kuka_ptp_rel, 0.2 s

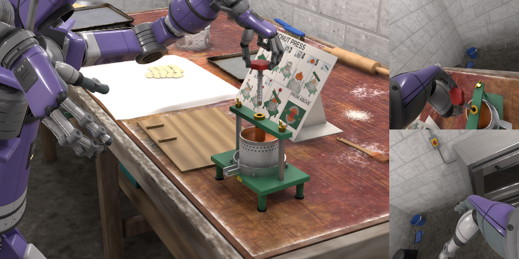R joints 90 131 -28 122 105 -76 114, 302 -459 1324, 72 32 -61, 12 -93 -34, 96, tips 15 -12 123, 21 106 124, 4 106 125, -13 107 122. L joints 95 47 -37 90 64 -93 15, 584 269 1164, 0 0 -100, -97 24 0, 42, tips 15 -17 124, 24 -74 126, 7 -75 125, -10 -43 55. Torso joints 462. Base. Camera 470 -1335 1678, -3 92 -40, 100 3 -3

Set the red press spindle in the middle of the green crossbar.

L: PTP_REL {A1 -1.69, A2 0.34, A3 0.07, A4 0.13, A5 0.06, A6 1.04, A7 -0.08}
L: GRIP(27.5)
